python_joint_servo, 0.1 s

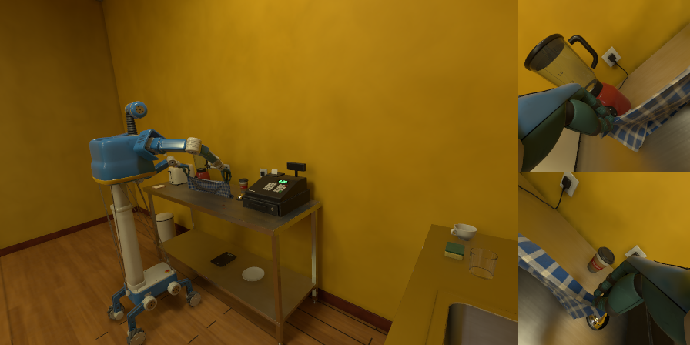R joints 53 82 -78 100 49 -29 54, 596 -380 155, 7 0 -100, 100 7 7, 0, tips 15 31 124, 21 46 124, 3 46 125. L joints 10 21 -23 118 -6 -75 37, 558 152 156, 24 2 -97, -97 -7 -24, 0, tips 14 -40 125, 22 -50 125, 4 -53 125. Torso joints 826. Base. Camera -688 -1903 656, 72 65 -22, 66 -75 -6
right.servo_j([0.926, 1.437, -1.368, 1.744, 0.854, -0.502, 0.941])
right.gripper.move(0.000)
right.move_thumb(0.015, 0.031, 0.124)
right.move_index(0.021, 0.046, 0.124)
right.move_middle(0.003, 0.046, 0.125)
left.servo_j([0.178, 0.360, -0.402, 2.056, -0.098, -1.315, 0.644])
left.gripper.move(0.000)
left.move_thumb(0.014, -0.040, 0.125)
left.move_index(0.022, -0.050, 0.125)
left.move_middle(0.004, -0.053, 0.125)
torso.move(0.826)
base.move(0.000, 0.000, 0.000)

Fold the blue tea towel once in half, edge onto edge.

right.servo_j([0.873, 1.448, -1.392, 1.776, 0.841, -0.505, 0.952])
right.move_thumb(0.018, 0.060, 0.113)
right.move_index(0.019, 0.028, 0.115)
right.move_middle(0.005, 0.038, 0.120)
left.servo_j([0.058, 0.375, -0.458, 2.095, -0.174, -1.246, 0.694])
left.move_thumb(0.018, -0.071, 0.110)
left.move_index(0.019, -0.033, 0.117)
left.move_middle(0.005, -0.044, 0.120)
torso.move(0.827)
